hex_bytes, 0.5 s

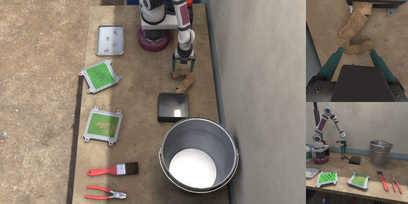R 126 1357 900, 0 100 1, -100 0 9, 72. Camera 1437, -1 88 47, 100 1 0

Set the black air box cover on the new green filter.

A8581A7BE7FC81A81919A
